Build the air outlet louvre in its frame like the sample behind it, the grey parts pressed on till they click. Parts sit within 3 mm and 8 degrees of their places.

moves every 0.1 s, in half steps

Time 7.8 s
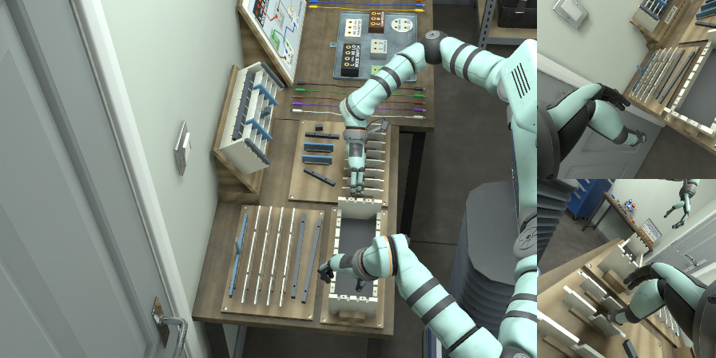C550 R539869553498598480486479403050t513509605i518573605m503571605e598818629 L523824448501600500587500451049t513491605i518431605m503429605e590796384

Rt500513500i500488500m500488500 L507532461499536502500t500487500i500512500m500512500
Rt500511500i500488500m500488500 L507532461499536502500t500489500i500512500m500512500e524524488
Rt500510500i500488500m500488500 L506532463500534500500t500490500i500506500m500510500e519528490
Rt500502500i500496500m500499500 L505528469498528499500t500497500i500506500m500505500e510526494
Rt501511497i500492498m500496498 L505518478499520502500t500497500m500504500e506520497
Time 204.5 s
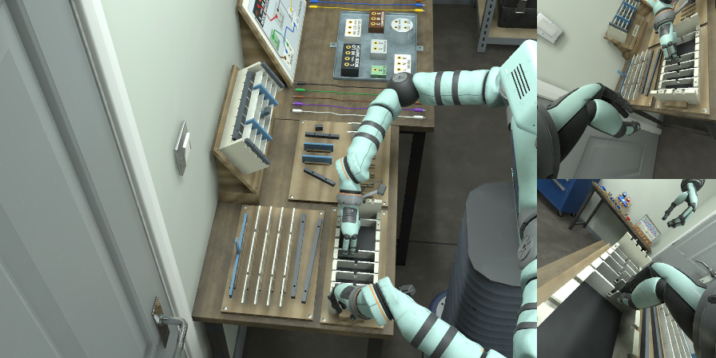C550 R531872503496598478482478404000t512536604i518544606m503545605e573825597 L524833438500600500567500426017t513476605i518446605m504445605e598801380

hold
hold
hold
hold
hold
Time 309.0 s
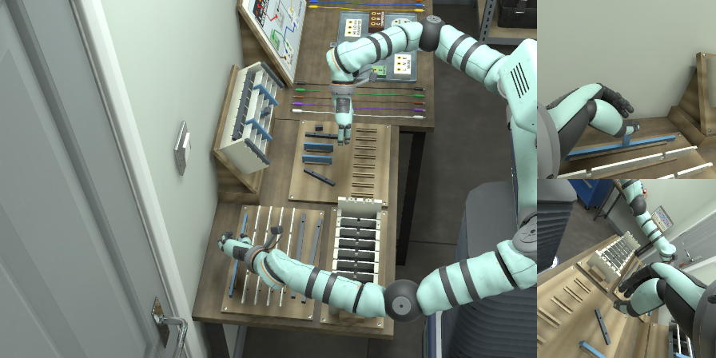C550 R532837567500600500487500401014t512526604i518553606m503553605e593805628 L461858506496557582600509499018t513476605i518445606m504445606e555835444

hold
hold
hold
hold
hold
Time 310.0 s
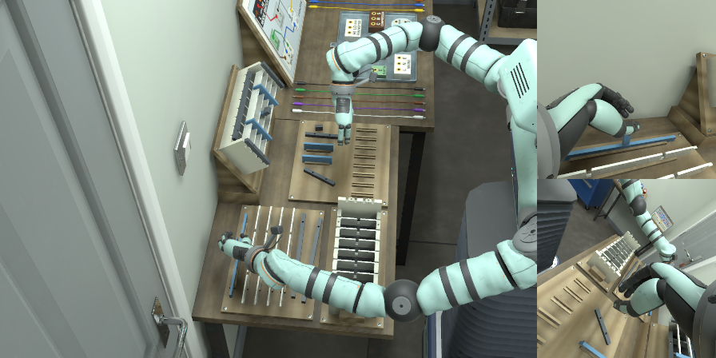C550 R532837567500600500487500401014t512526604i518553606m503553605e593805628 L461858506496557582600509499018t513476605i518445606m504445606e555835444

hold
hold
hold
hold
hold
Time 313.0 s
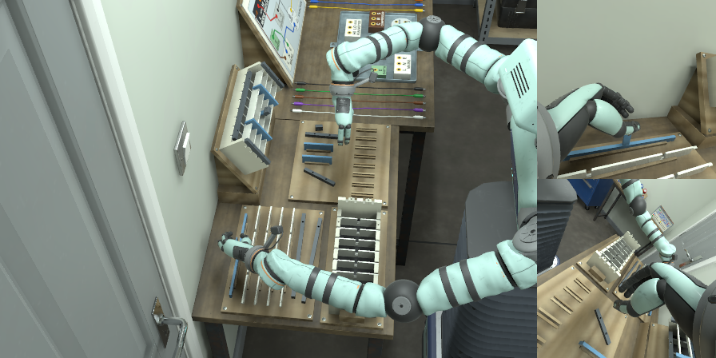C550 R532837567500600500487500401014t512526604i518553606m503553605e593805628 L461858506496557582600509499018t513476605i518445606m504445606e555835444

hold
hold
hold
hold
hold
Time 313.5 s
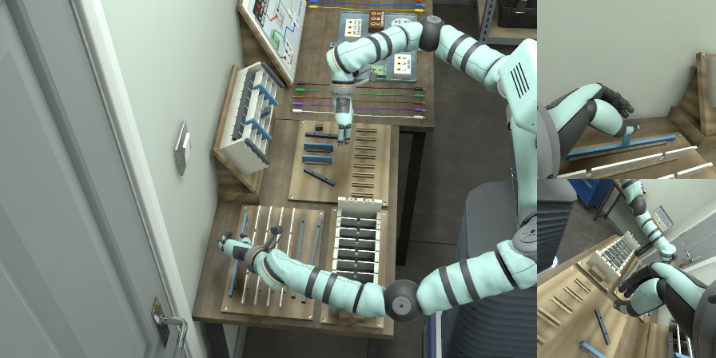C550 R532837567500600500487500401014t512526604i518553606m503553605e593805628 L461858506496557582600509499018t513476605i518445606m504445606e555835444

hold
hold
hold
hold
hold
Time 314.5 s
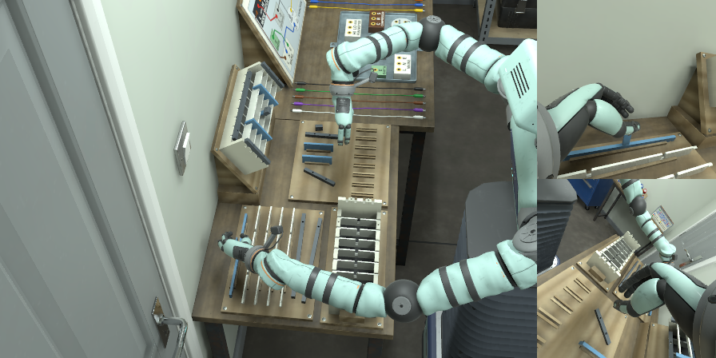C550 R532837567500600500487500401014t512526604i518553606m503553605e593805628 L461858506496557582600509499018t513476605i518445606m504445606e555835444

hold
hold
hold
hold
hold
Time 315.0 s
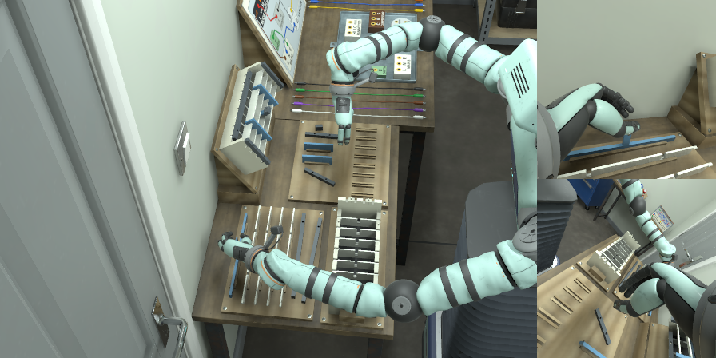C550 R532837567500600500487500401014t512526604i518553606m503553605e593805628 L461858506496557582600509499018t513476605i518445606m504445606e555835444

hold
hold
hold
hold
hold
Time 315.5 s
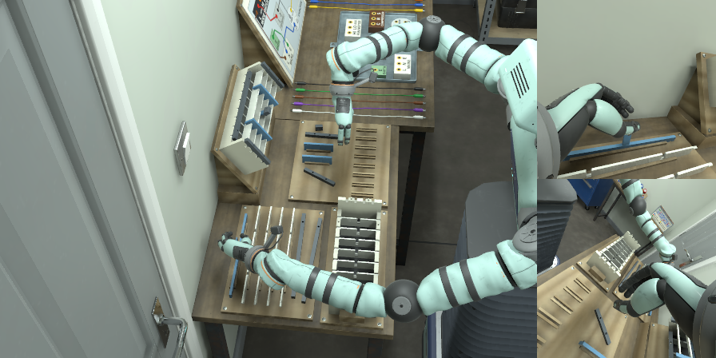C550 R532837567500600500487500401014t512526604i518553606m503553605e593805628 L461858506496557582600509499018t513476605i518445606m504445606e555835444

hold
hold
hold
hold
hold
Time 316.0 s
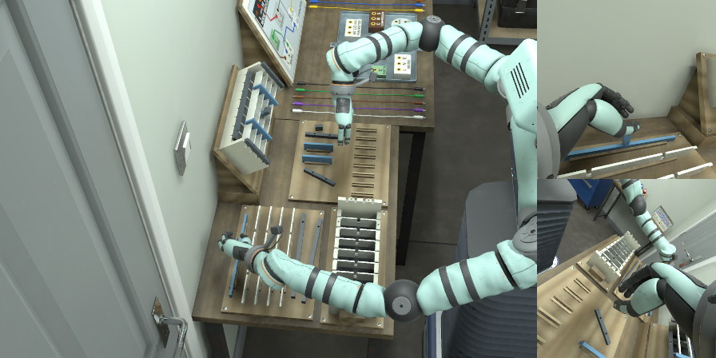C550 R532837567500600500487500401014t512526604i518553606m503553605e593805628 L461858506496557582600509499018t513476605i518445606m504445606e555835444

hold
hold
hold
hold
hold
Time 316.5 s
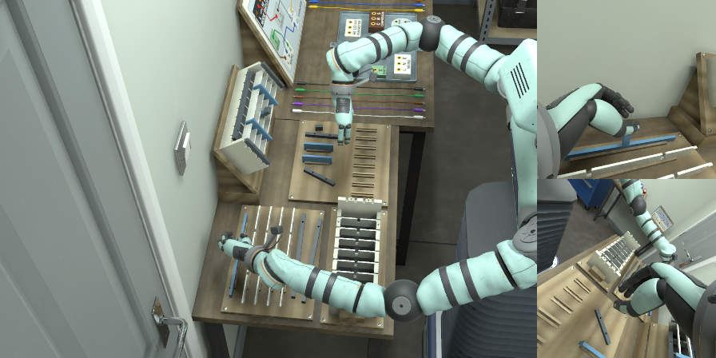C550 R532837567500600500487500401014t512526604i518553606m503553605e593805628 L461858506496557582600509499018t513476605i518445606m504445605e555835444

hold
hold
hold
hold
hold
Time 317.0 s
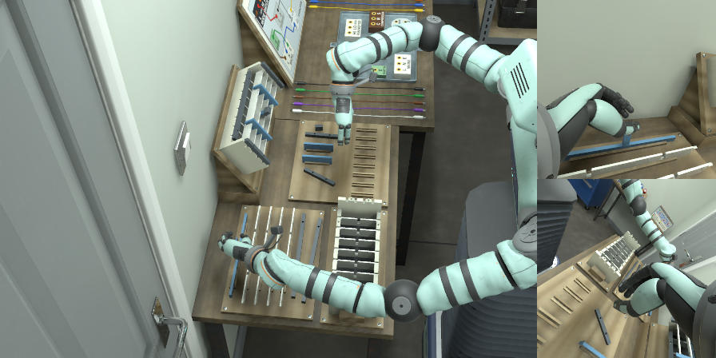C550 R532837567500600500487500401014t512526604i518553606m503553605e593805628 L461858506496557582600509499018t513476605i518445606m504445606e555835444

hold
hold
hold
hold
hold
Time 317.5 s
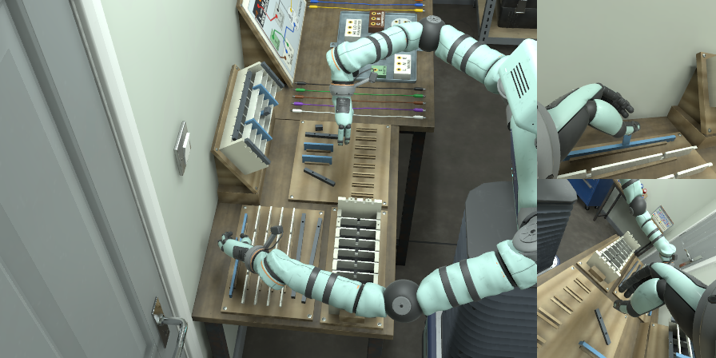C550 R532837567500600500487500401014t512526604i518553606m503553605e593805628 L461858506496557582600509499018t513476605i518445606m504445606e555835444

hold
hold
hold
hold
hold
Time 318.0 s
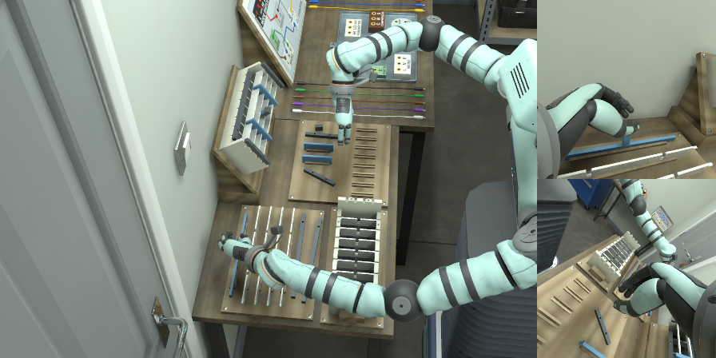C550 R532837567500600500487500401014t512526604i518553606m503553605e593805628 L461858506496557582600509499018t513476605i518445606m504445606e555835444

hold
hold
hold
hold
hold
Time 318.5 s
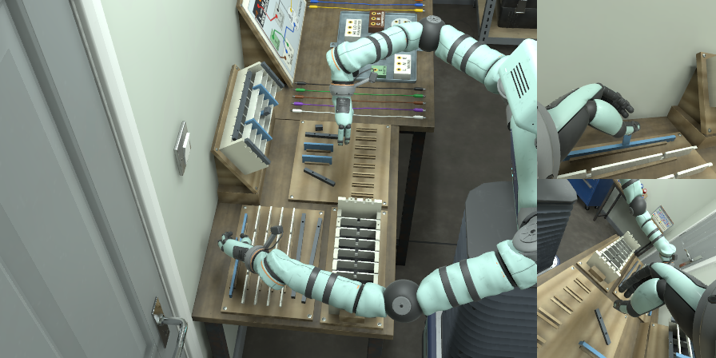C550 R532837567500600500487500401014t512526604i518553606m503553605e593805628 L461858506496557582600509499018t513476605i518445606m504445606e555835444

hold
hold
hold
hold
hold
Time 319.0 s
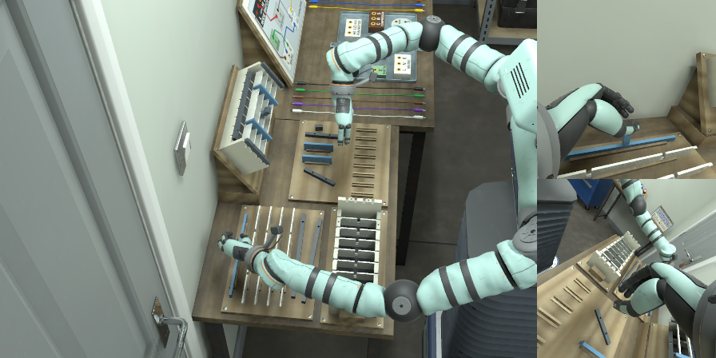C550 R532837567500600500487500401014t512526604i518553606m503553605e593805628 L461858506496557582600509499018t513476605i518445606m504445606e555835444

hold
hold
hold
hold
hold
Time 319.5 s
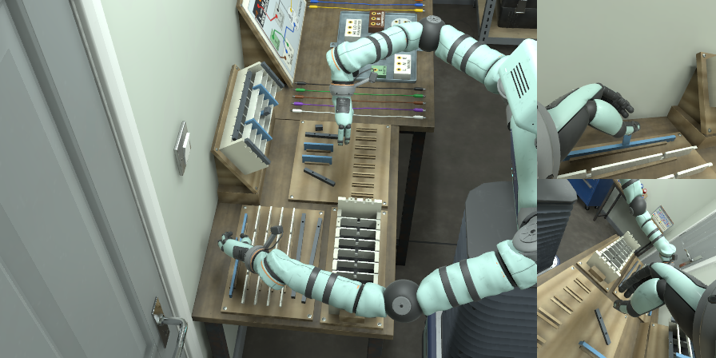C550 R532837567500600500487500401014t512526604i518553606m503553605e593805628 L461858506496557582600509499018t513476605i518445606m504445606e555835444

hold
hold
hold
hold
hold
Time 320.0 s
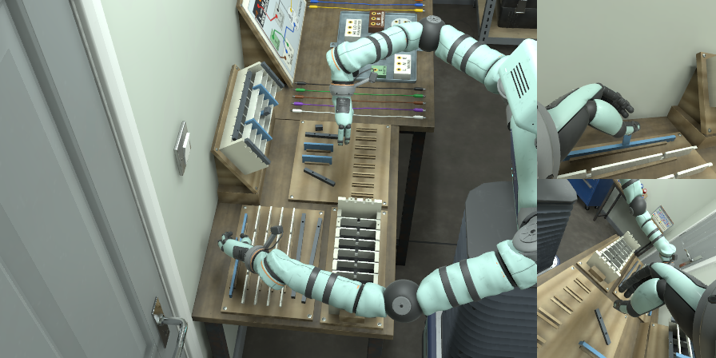C550 R532837567500600500487500401014t512526604i518553606m503553605e593805628 L461858506496557582600509499018t513476605i518445606m504445606e555835444

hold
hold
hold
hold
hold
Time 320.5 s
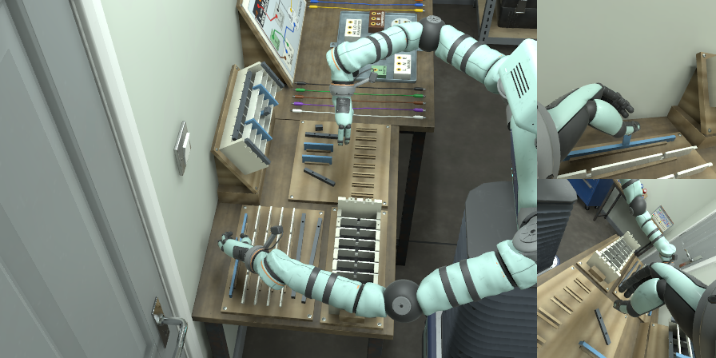C550 R532837567500600500487500401014t512526604i518553606m503553605e593805628 L461858506496557582600509499018t513476605i518445606m504445606e555835444

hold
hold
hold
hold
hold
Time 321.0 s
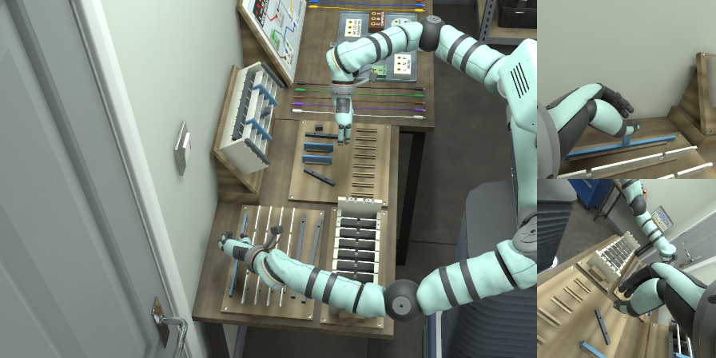C550 R532837567500600500487500401014t512526604i518553606m503553605e593805628 L461858506496557582600509499018t513476605i518445606m504445606e555835444

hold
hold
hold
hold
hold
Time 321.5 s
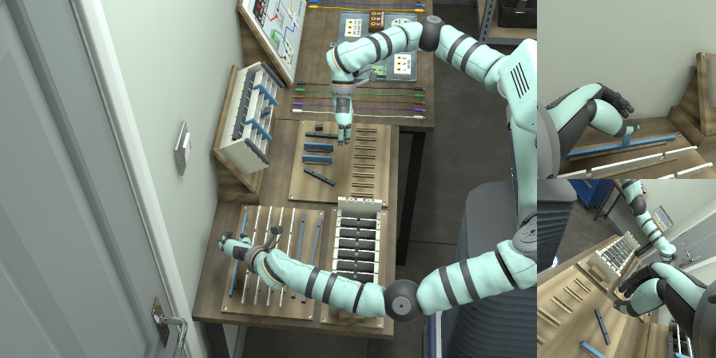C550 R532837567500600500487500401014t512526604i518553606m503553605e593805628 L461858506496557582600509499018t513476605i518445606m504445606e555835444

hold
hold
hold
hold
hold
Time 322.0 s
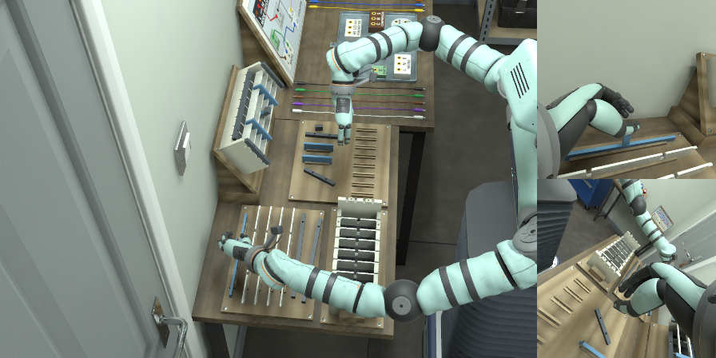C550 R532837567500600500487500401014t512526604i518553606m503553605e593805628 L461858506496557582600509499018t513476605i518445606m504445606e555835444

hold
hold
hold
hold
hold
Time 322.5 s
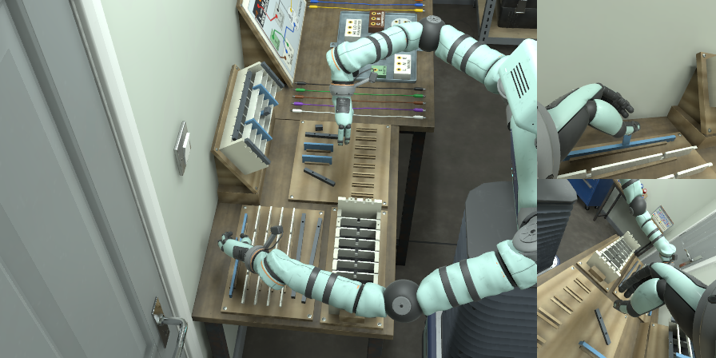C550 R532837567500600500487500401014t512526604i518553606m503553605e593805628 L461858506496557582600509499018t513476605i518445606m504445606e555835444

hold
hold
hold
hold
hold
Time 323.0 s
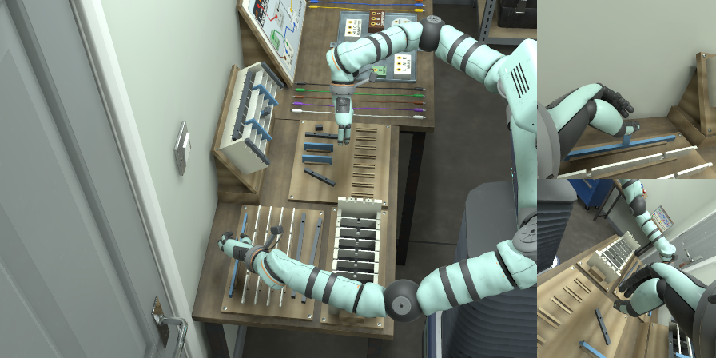C550 R532837567500600500487500401014t512526604i518553606m503553605e593805628 L461858506496557582600509499018t513476605i518445606m504445606e555835444

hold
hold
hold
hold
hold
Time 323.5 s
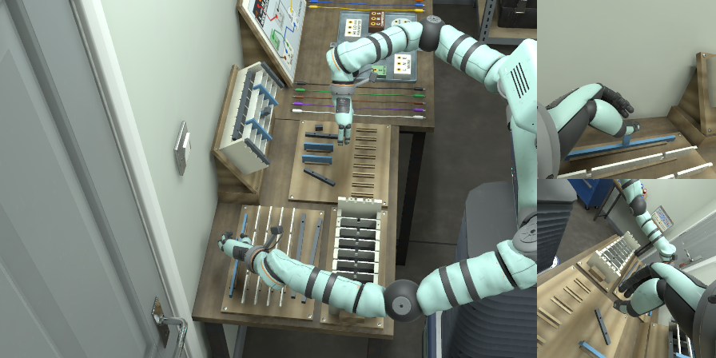C550 R532837567500600500487500401014t512526604i518553606m503553605e593805628 L461858506496557582600509499018t513476605i518445606m504445606e555835444

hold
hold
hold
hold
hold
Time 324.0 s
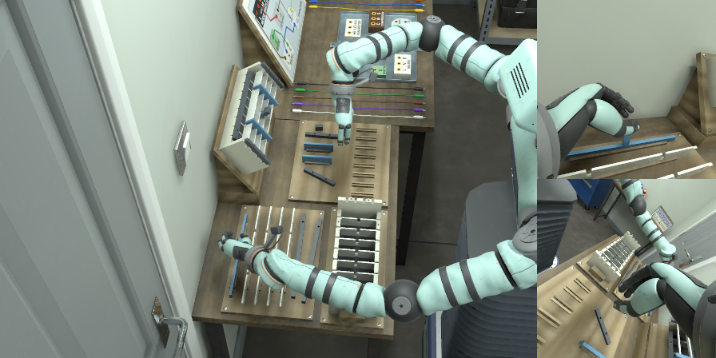C550 R532837567500600500487500401014t512526604i518553606m503553605e593805628 L461858506496557582600509499018t513476605i518445606m504445606e555835444

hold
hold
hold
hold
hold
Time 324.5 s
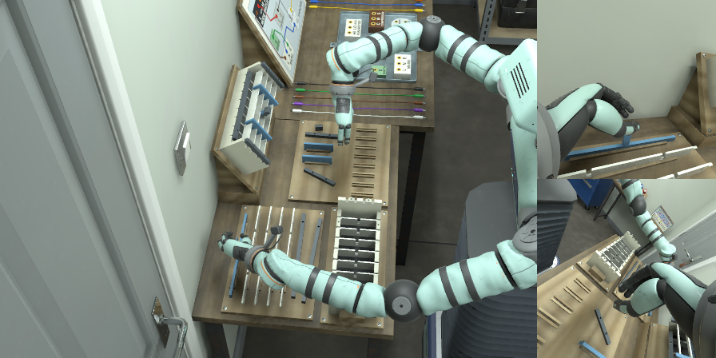C550 R532837567500600500487500401014t512526604i518553606m503553605e593805628 L461858506496557582600509499018t513476605i518445606m504445606e555835444

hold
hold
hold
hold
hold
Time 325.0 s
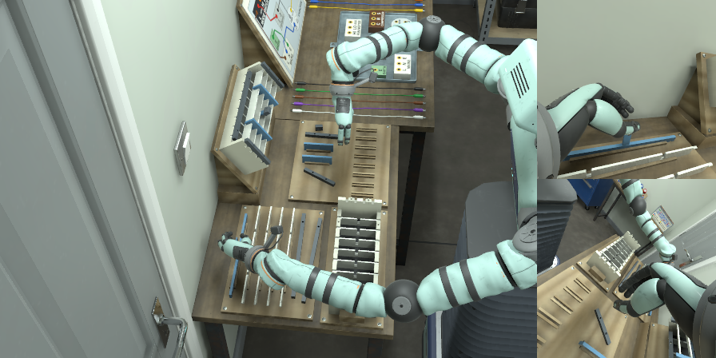C550 R532837567500600500487500401014t512526604i518553606m503553605e593805628 L461858506496557582600509499018t513476605i518445606m504445606e555835444

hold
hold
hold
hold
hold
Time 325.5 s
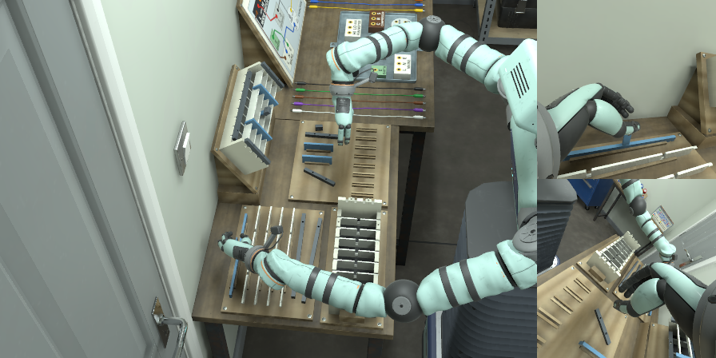C550 R532837567500600500487500401014t512526604i518553606m503553605e593805628 L461858506496557582600509499018t513476605i518445606m504445606e555835444

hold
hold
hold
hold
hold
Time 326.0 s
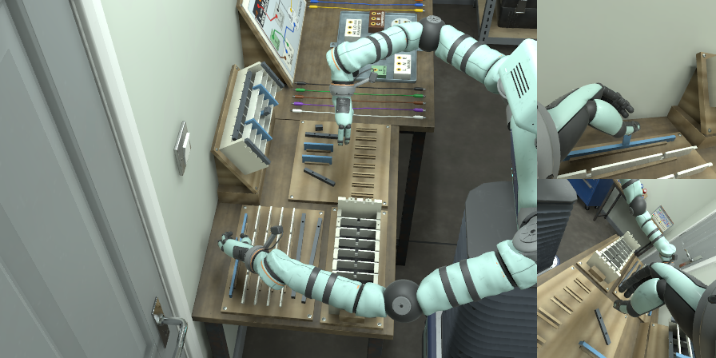C550 R532837567500600500487500401014t512526604i518553606m503553605e593805628 L461858506496557582600509499018t513476605i518445606m504445606e555835444

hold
L503506499
L503516499
L503520499
L504518500
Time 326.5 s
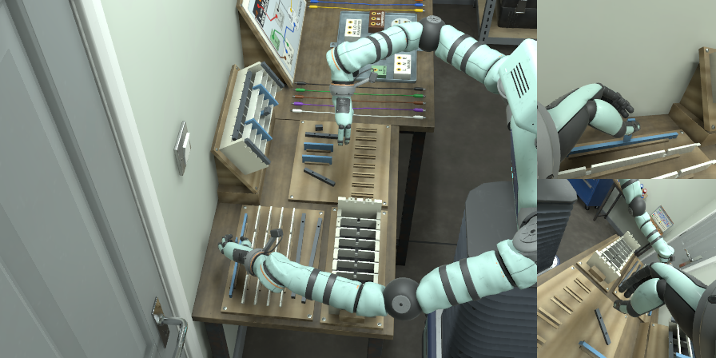C550 R532837567500600500487500401014t512526604i518553606m503553605e593805628 L460861506496557582600509499018t513476605i518445606m504445606e555836446

L504514500
L504510500
L504504500
L505498498
hold
